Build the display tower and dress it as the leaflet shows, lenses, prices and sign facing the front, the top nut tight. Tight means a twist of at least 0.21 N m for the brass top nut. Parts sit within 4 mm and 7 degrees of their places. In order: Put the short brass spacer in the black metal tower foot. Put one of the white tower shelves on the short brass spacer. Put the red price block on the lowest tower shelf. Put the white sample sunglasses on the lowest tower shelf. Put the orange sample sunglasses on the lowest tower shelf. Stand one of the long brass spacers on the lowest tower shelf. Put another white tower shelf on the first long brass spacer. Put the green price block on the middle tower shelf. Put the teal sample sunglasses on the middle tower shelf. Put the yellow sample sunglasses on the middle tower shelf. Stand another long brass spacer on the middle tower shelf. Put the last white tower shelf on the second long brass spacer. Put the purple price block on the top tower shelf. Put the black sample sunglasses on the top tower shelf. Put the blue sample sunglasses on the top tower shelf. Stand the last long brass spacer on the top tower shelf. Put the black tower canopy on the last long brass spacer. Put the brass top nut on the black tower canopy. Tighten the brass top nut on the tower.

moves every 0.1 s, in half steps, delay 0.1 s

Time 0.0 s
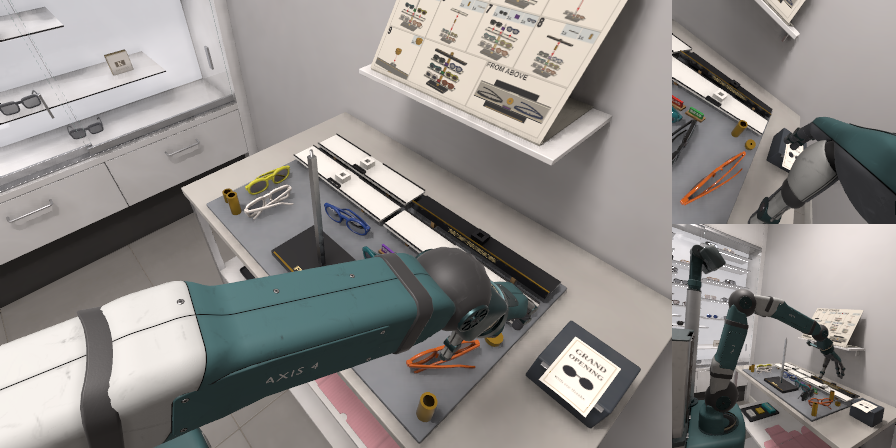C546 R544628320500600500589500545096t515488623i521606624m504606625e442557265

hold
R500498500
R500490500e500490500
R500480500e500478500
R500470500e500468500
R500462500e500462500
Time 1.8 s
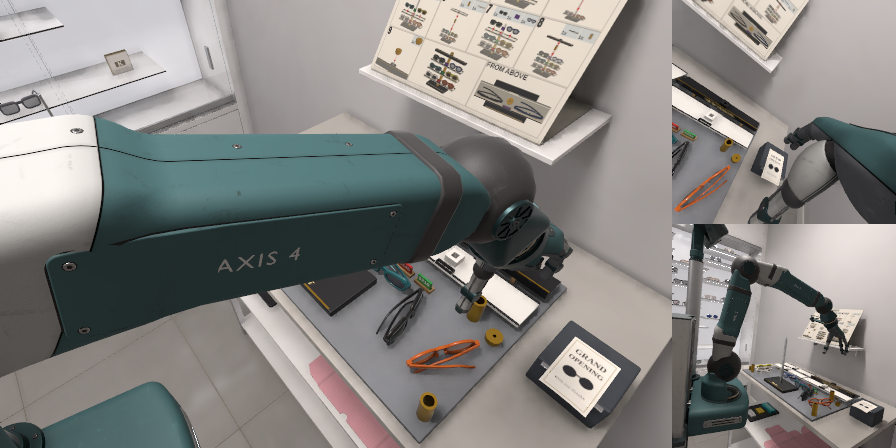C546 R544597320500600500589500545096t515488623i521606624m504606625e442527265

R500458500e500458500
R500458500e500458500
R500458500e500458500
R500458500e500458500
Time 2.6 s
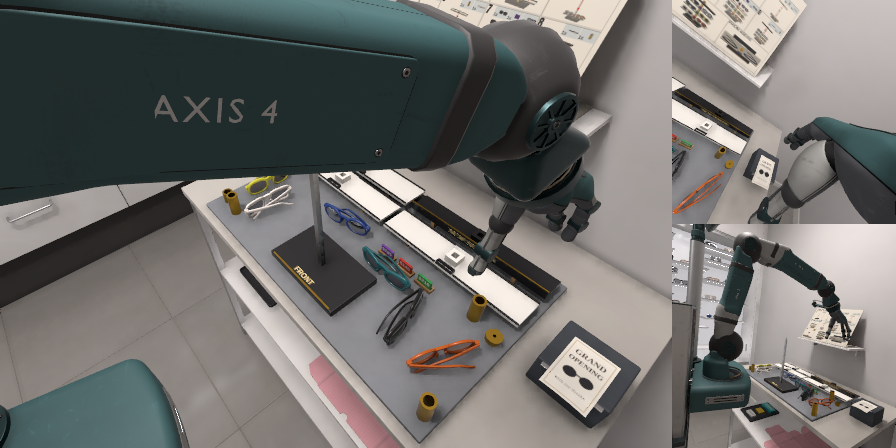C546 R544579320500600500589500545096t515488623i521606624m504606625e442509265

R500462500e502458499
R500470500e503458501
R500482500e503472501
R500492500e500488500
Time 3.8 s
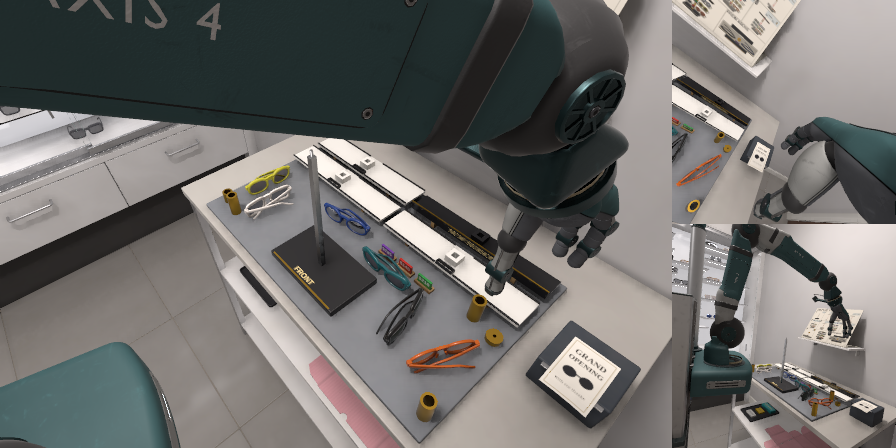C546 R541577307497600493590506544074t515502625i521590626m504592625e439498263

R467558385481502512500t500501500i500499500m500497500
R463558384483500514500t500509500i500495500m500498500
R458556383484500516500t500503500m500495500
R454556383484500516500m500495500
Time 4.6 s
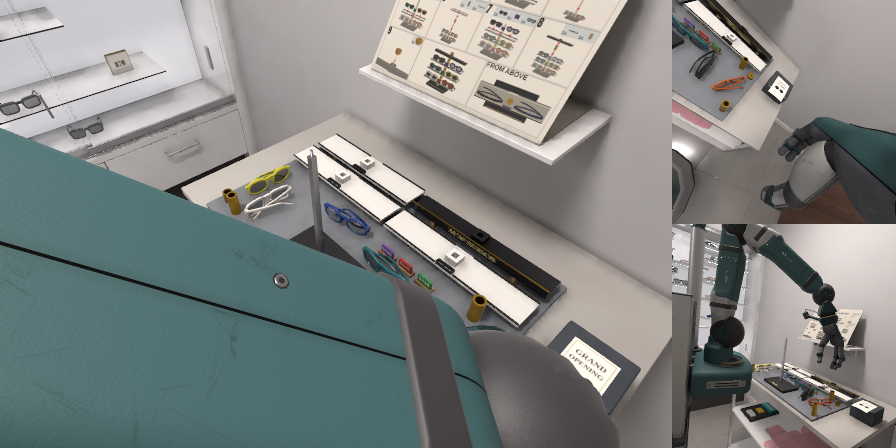C546 R521600260476593471586534538045t515518624i521577626m504579625e433498260

R470518421t499494500i500504500m500501500
R484508442495500504500t500495500m500501500
R493502466
R497500484
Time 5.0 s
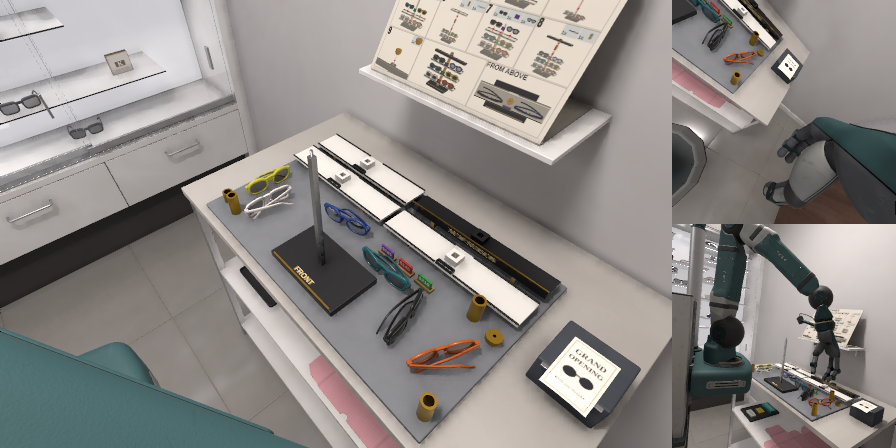C546 R514605244471590466584540537042t515519624i521576625m504577625e433498260

hold
hold
R501500497
hold
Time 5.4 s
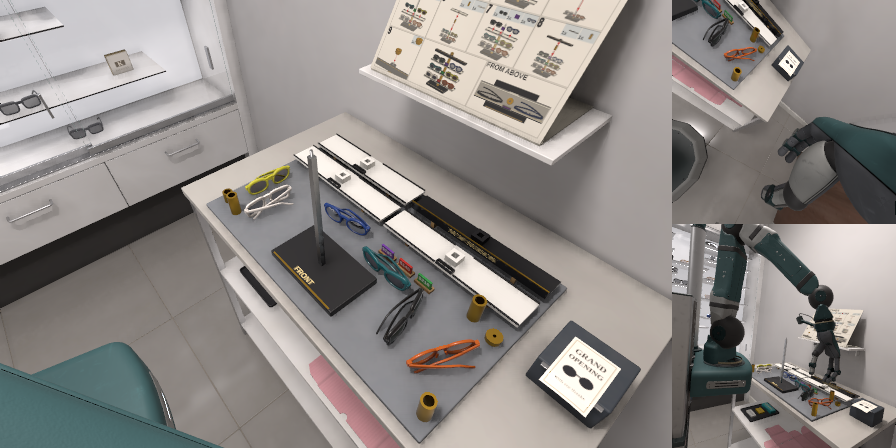C546 R513605243471589466584541537046t515516624i521577625m504577625e433498260

B500500501
B501500505
B501500512
B501500519
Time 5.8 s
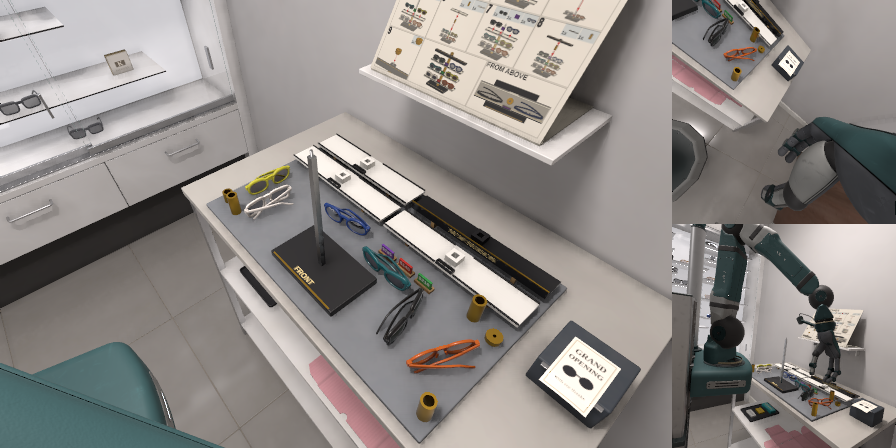C546 R514605243471589466583541537046t515516624i521577625m504577625e433498260

B502500524
B503500530
R501500502 B504500535
B504500541
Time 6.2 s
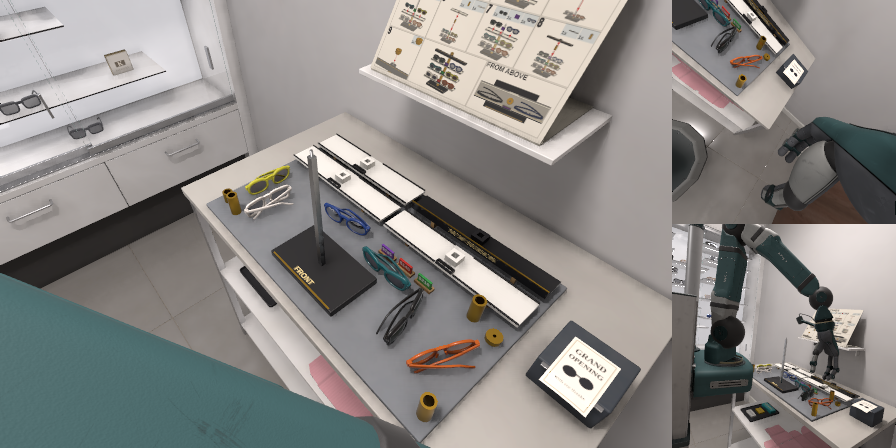C546 R515605250474589464581541543046t515516624i521577625m504577625e433498262

B504500546
B505500552
B506500556
B506500561
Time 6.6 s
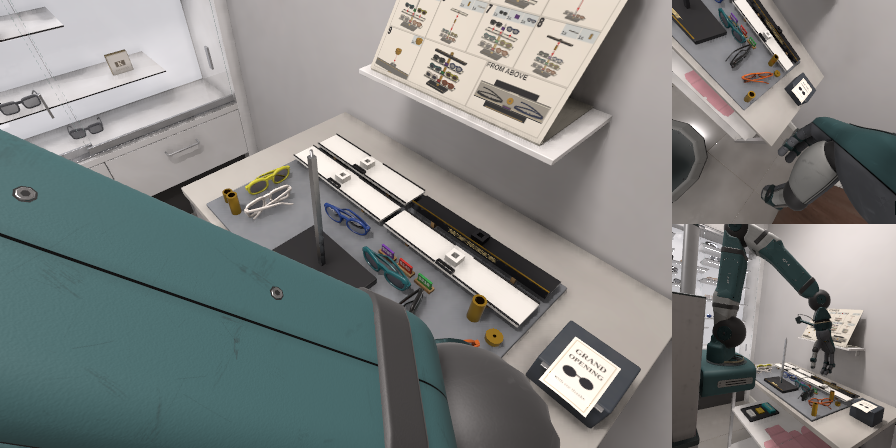C546 R516605264479590461574541553046t515516624i521577625m504577625e434498264

B506500565
B506500569
B507501572
R501500502 B507501576
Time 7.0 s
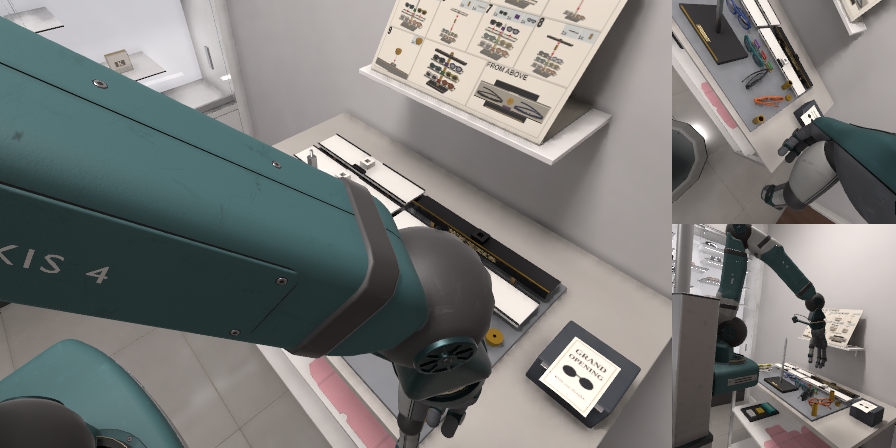C546 R515605284487590457562541567046t515516624i521577625m504577625e434498268

B508501578
B508501580
B508501582
B508501584
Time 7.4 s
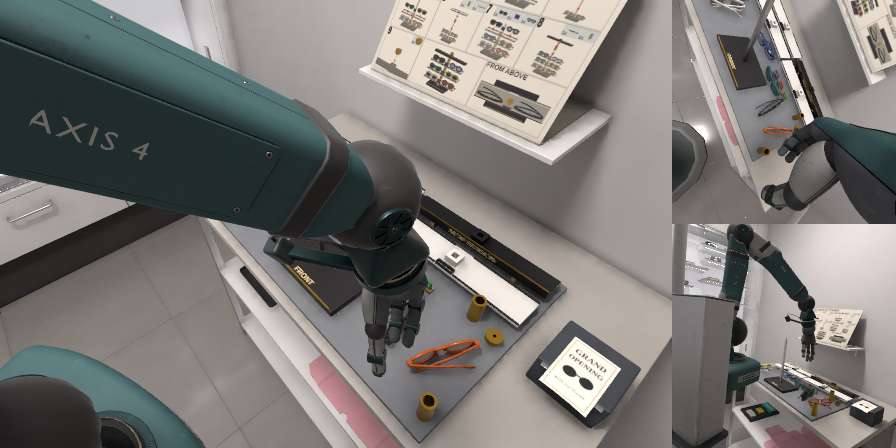C546 R508605307497590456545541579046t515516624i521577625m504577625e433498273

B508501585
B508501585
B508501586
B508501585
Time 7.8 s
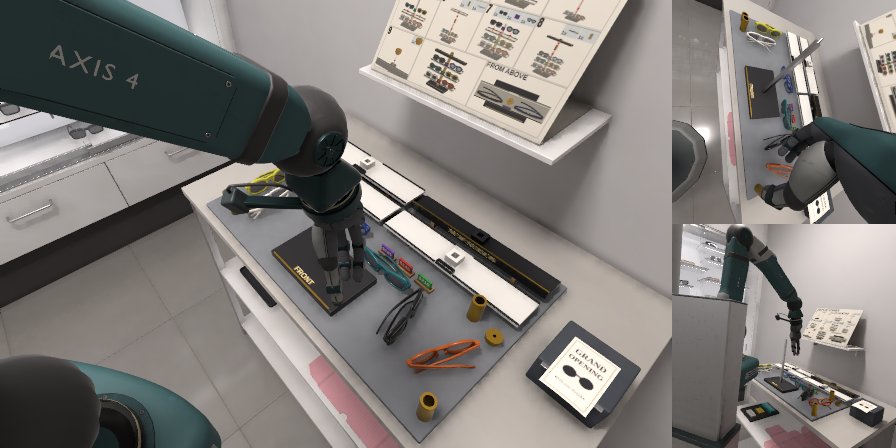C546 R494605330509590456523541588046t515516624i521577625m504577625e430498278

B508501585
B508501584
B508501582
B508501581
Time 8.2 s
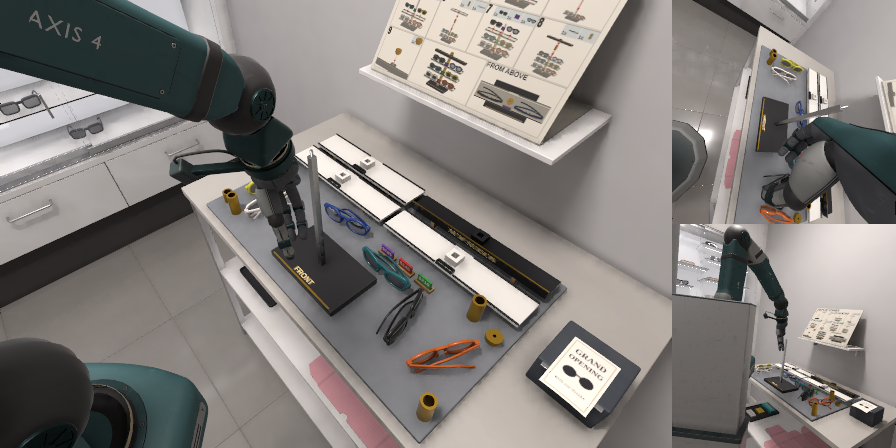C546 R475605348519589460500541591046t515516624i521577625m504577625e427498282

B507501578
B507501574
B507501571
B506501569
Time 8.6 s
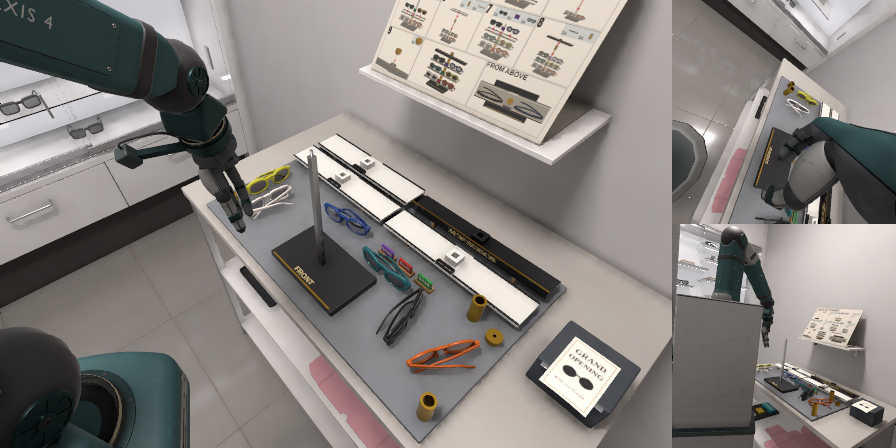C546 R454605360528590466479541589046t515516624i521577625m504577625e423498284

B505501564
B505501560
B505501555
R500500500 B505501551
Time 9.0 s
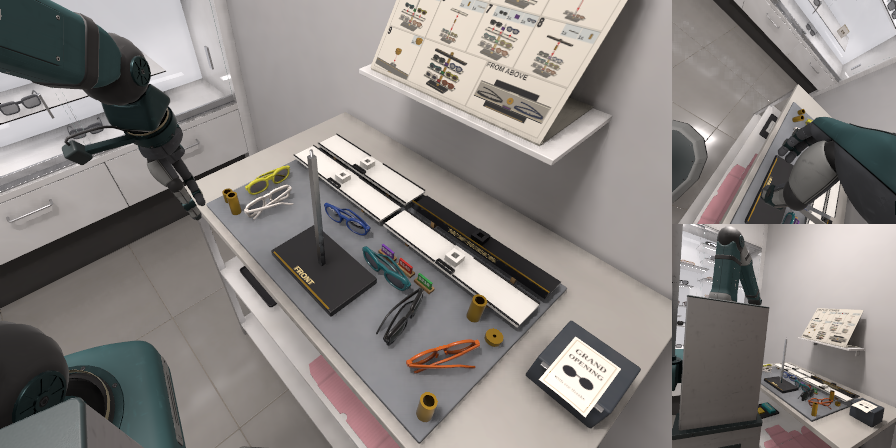C546 R435605366535590472462541583046t515516624i521577625m504577625e419498286

B505501546
B504501540
B503501534
B502501529
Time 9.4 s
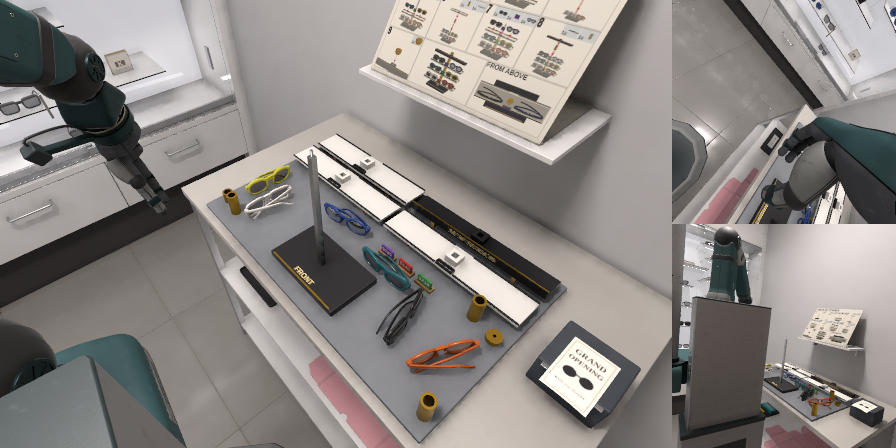C546 R420605369538589477450541577046t515516624i521577625m504577625e416498286

B502501524
R500500500 B501501518
B501501511
R502500499
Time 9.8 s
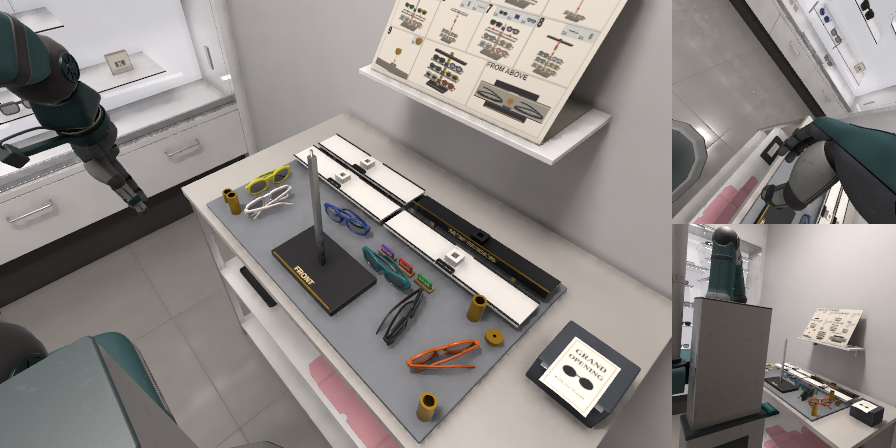C546 R413605369540589480445541573046t515516624i521577625m504577625e414498286

B507501501
B520501500
B536500496
B547500491
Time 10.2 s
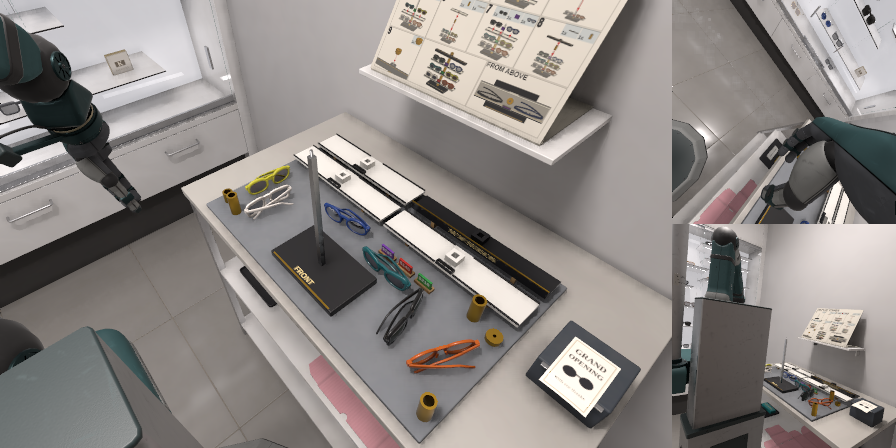C546 R409605370540590481443540572046t515516624i521577625m504577625e412498289

B553500492
B552499492
B546499492
B533499495
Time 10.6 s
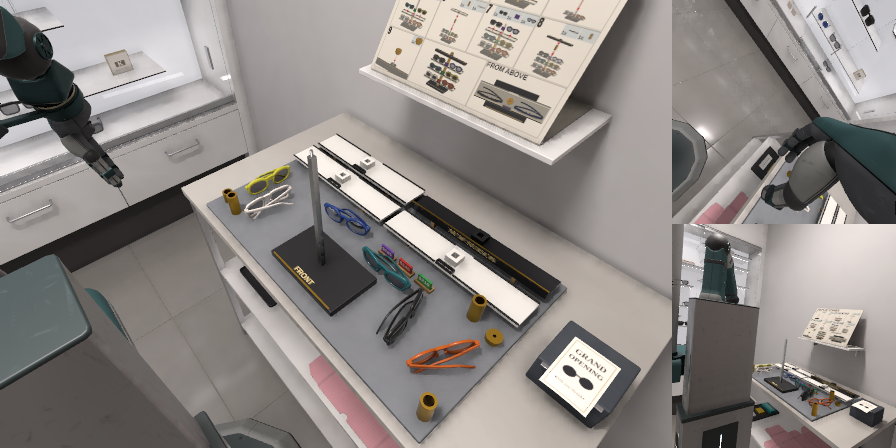C546 R395605388540589480444541572046t515516624i521577625m504577625e398498305

B517499496
hold
hold
R500500500
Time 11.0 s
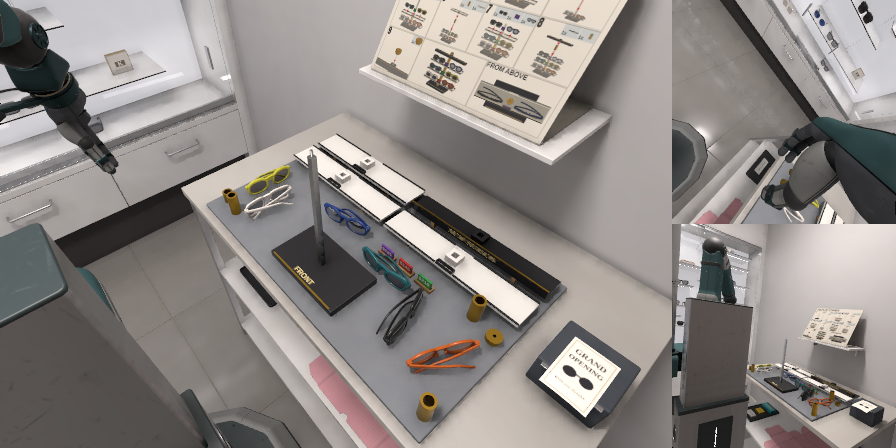C546 R390605395540589480445541573046t515516624i521577625m504577625e392498312

hold
hold
hold
hold
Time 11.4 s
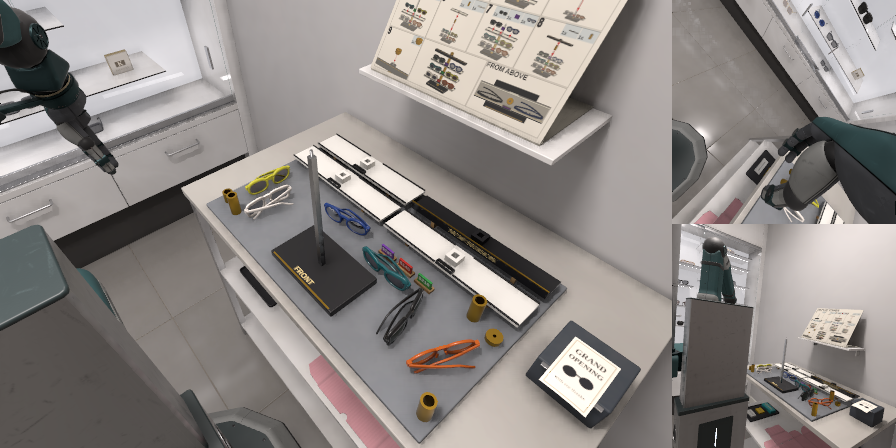C546 R390605395540589480445541573046t515516624i521577625m504577625e392498312

hold
hold
R509514514504502501500 B500500500
R517532532509506501500
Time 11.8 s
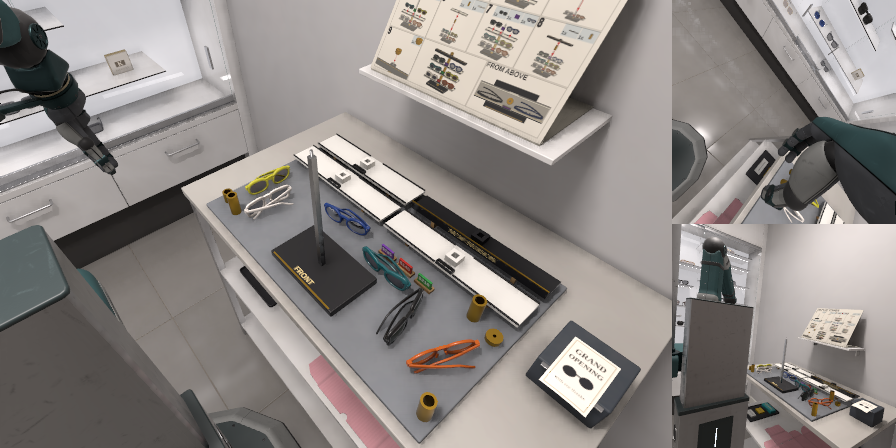C546 R390605395540589480445541573046t515516624i521577625m504577625e392498312

R529554556515510500500
R538570572519512500500
R545582582523512499500
R549586587527512500500
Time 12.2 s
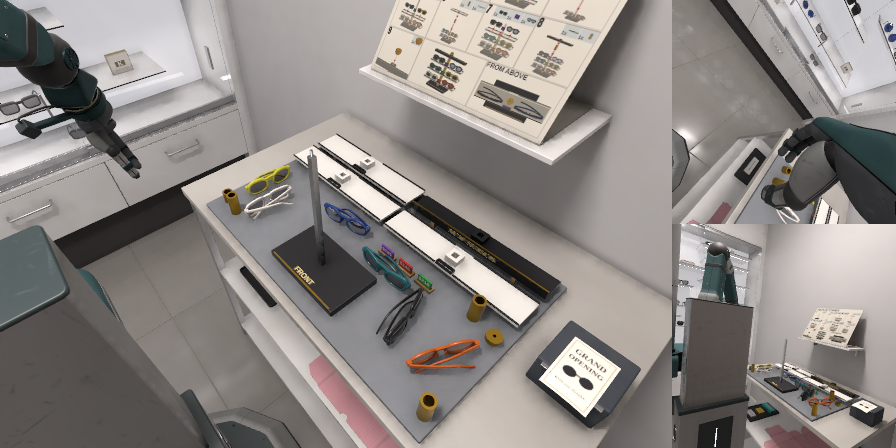C546 R396616405539591486450534580046t515516624i521577625m504577625e392499326

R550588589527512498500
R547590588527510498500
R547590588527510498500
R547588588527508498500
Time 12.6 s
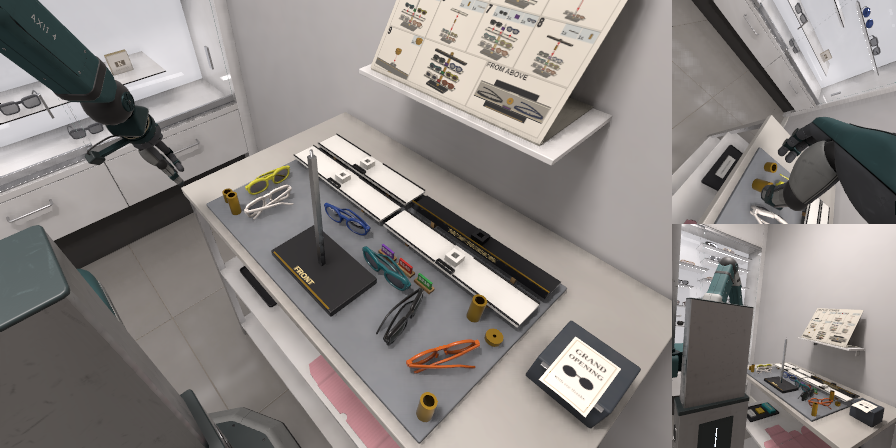C546 R406635425539592498458519588046t515516624i521577625m504577625e396508351

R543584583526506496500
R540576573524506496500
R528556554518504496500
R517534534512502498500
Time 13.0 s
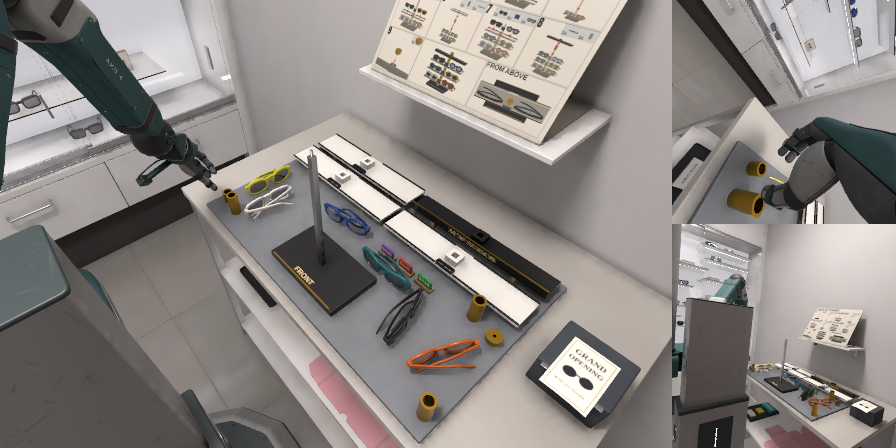C546 R416653443541590512463505593046t515516624i521577625m504577625e402523372

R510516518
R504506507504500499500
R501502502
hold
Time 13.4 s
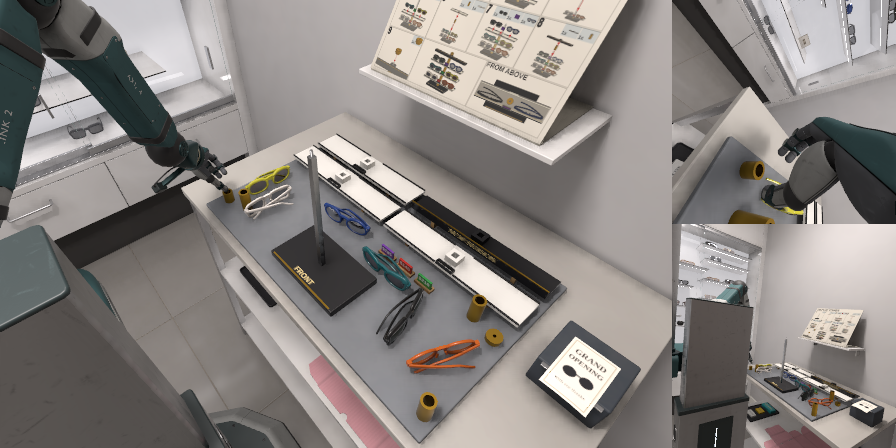C546 R419658448542589516464500593046t515516624i521577625m504577625e403529377

hold
R500514500
R499532498
R500542500
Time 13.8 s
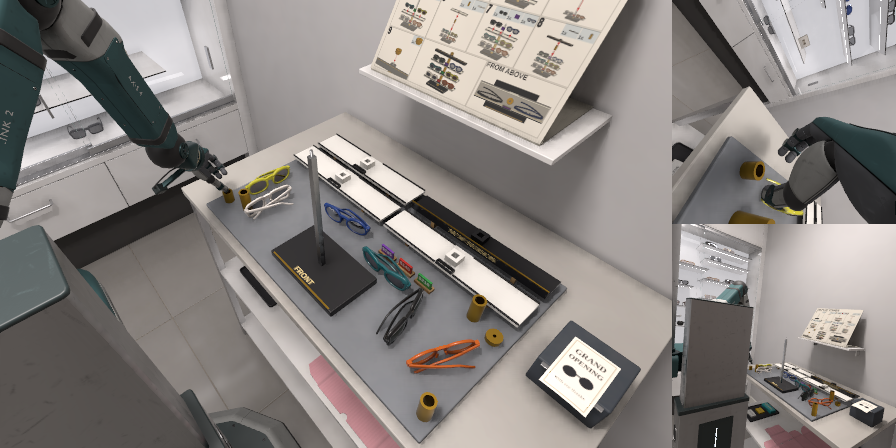C546 R419659448542589516464500593046t515516624i521577625m504577625e404530378

R500542500t500504500i500497500m500497500
R500534500t500506500m500499500
R500526500t500503500m500497500
R500514500t500507500i500496500
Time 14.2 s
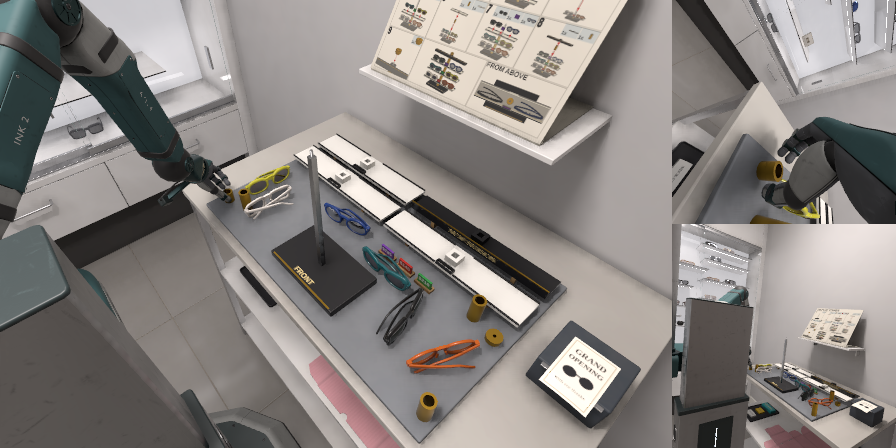C546 R419667448542589516464500593041t515519624i521575625m504576625e404536382

Rt500499500i500500501m500501500
Ri500501500m500499500
Rt500503500i500495500m500496500
Rt500504500
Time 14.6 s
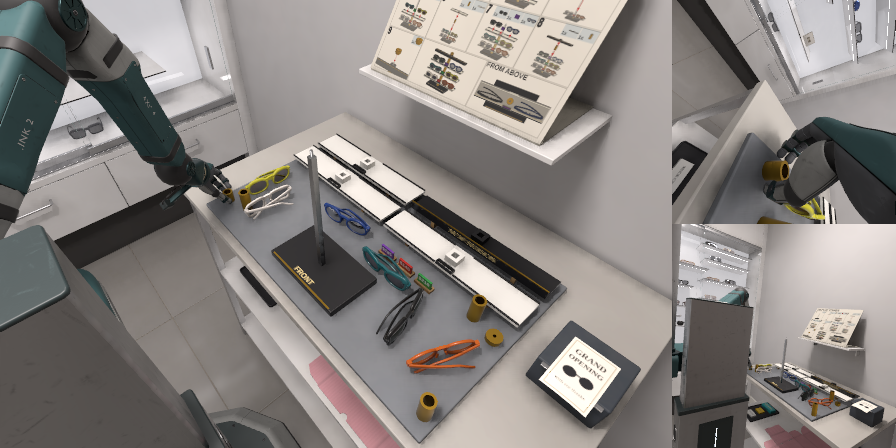C546 R419669448542589516464500593038t515521624i521574626m504575625e405538383

Rm500496500
Rt500504500i500495500m500496500
Ri500495500m500496500
Rt500503500i500495500m500496500
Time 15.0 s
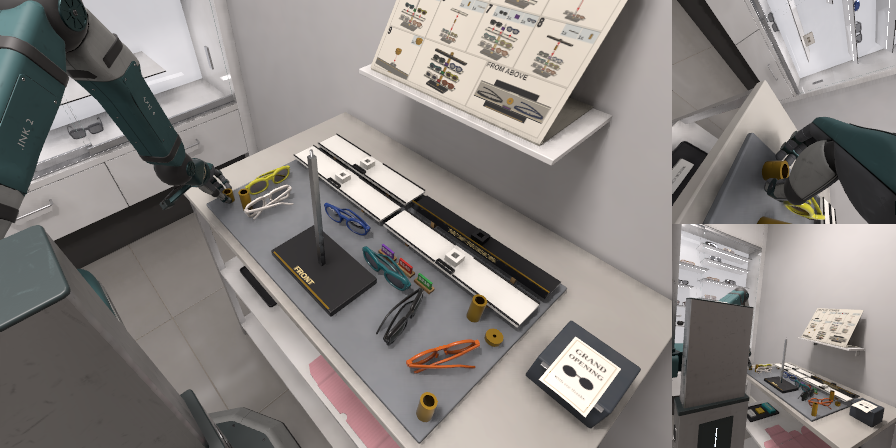C546 R419669448542589516464500593028t516525624i521567625m504570625e405538383

Rt499504500i500499500m500496500
Rt499501500m500496500
Rt500499500m500496500
Rt500504499i500495499m500499500
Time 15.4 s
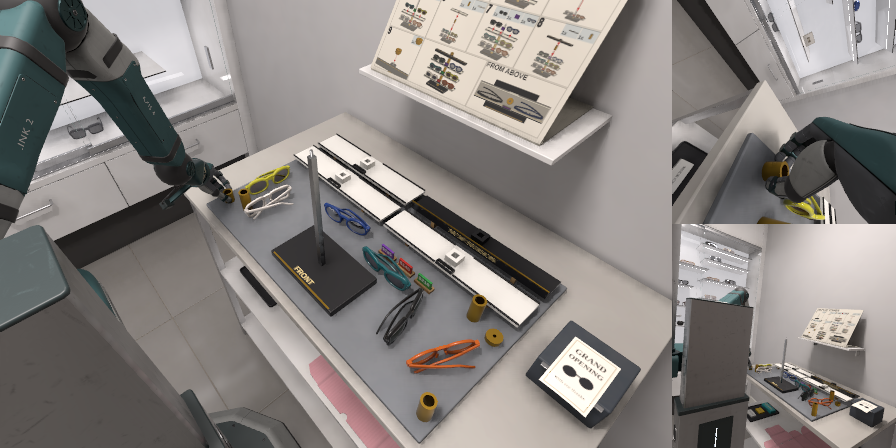C546 R419669448542589516464500593023t515527625i521565626m504565625e405538383

Rt501512497i500491498m500498499
Rt501516496i500490497m500497498
hold
Ri499491497m500496498
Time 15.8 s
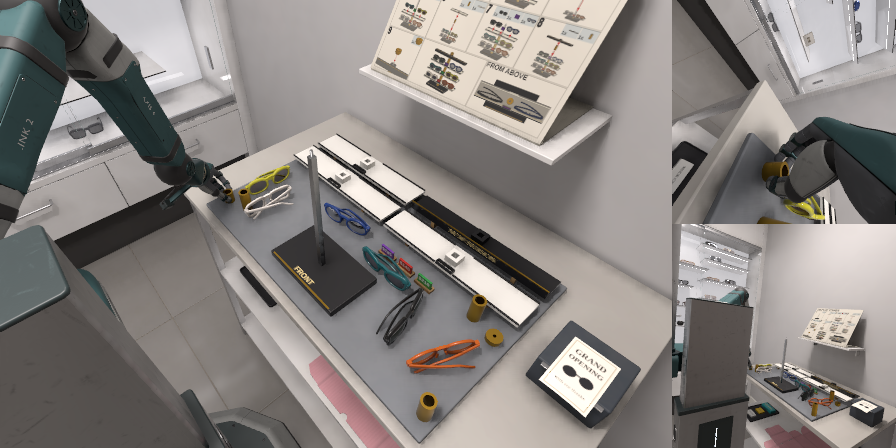C546 R419669448542589516464500593020t515529624i522563625m504564625e405538383

hold
hold
R500482500
R501460497
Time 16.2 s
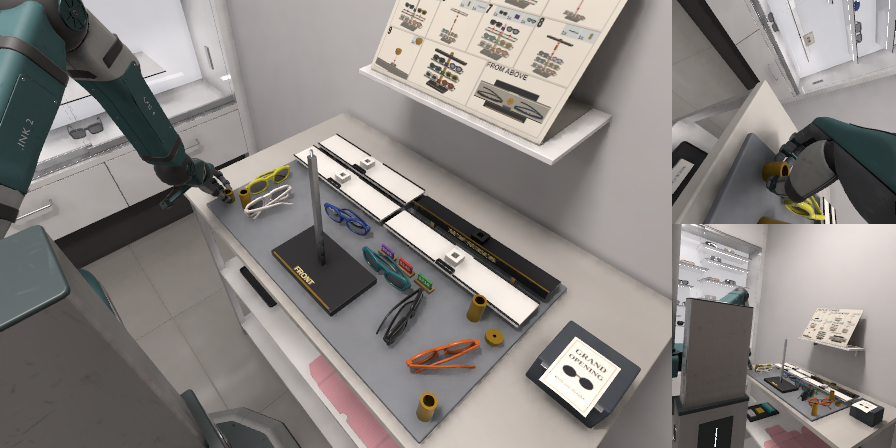C546 R419669448542589516464500593020t515529624i521563625m504564625e405538383

R510440491500502500500
R521426481500506500500t502515496i499491497m500496499
R534418470500508500500t502517495i499489497m500495499
R547414457500512500500t502519494i499488496m500494498
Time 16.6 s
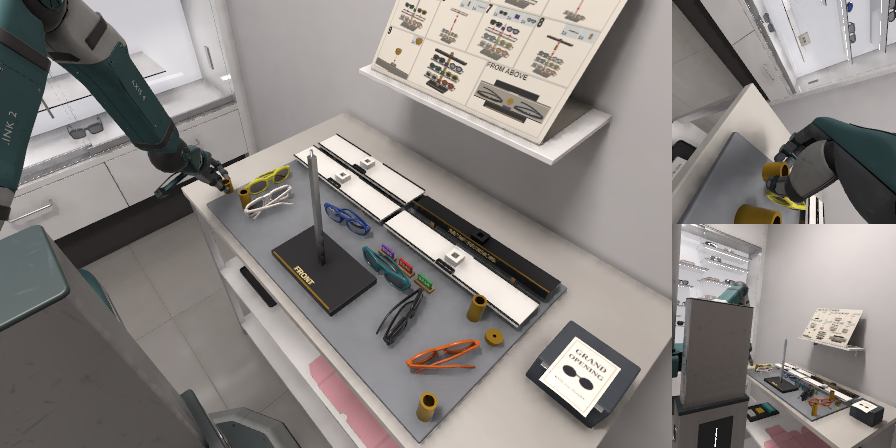C546 R421657446543589516466500594020t515529624i521563625m504564625e404528376

R556414453500514500500i500487496
R559416449498516501500
R563420448498516501500
R564420446500516500500
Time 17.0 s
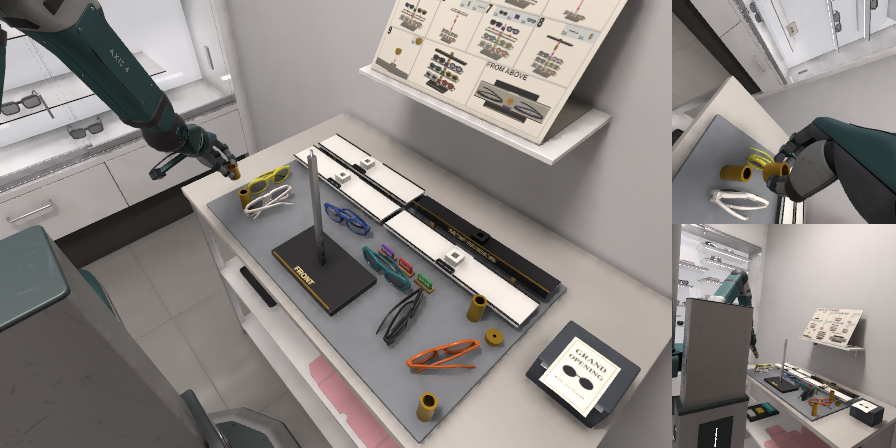C546 R431639436544589512475499597018t515530624i522561625m503564625e406514360

R566420445499518498500
R566420445499518498500
R569422446498518501500
R569422446498520501500
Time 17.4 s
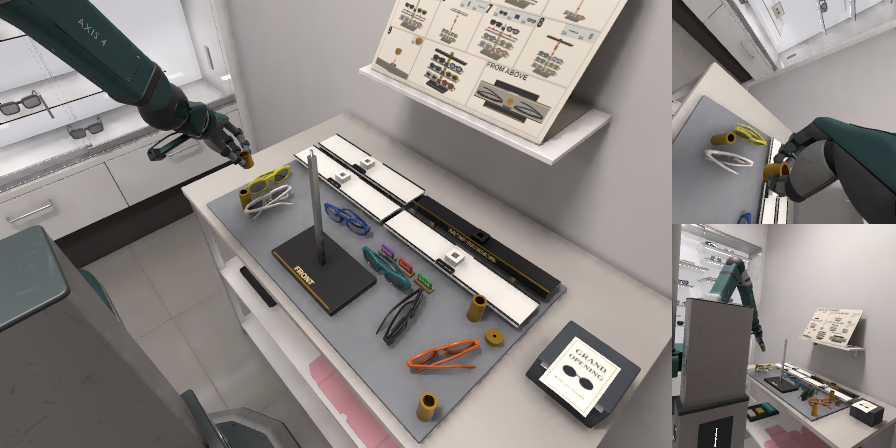C546 R444622424545589506488499599017t515530624i522561625m503564625e405505342

R568422444500520500500
R568422444499520498500
R570422444499520498500
R572424443497520499500
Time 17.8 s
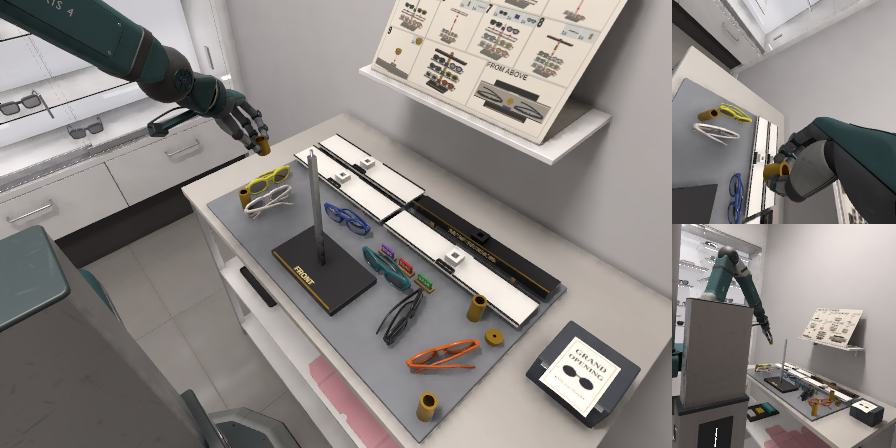C546 R457605412545589500502499600017t515530624i522561625m503564625e401500326

R573426441498522501500
R575432438500522500500t502518494m501493497
R574442436499522498500
R573456439497522499500
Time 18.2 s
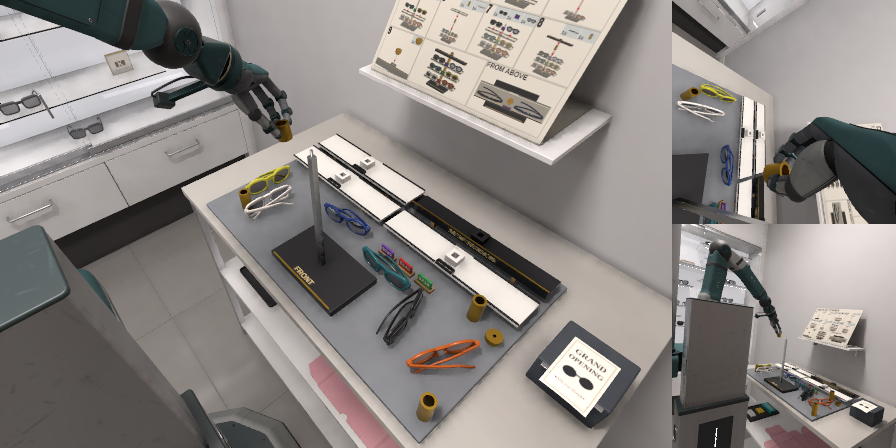C546 R471590400544589493517499598017t515530624i522561625m503564625e396498317

R558474452498518501500
R540486466500512500500
R523494480499506498500
R511496488
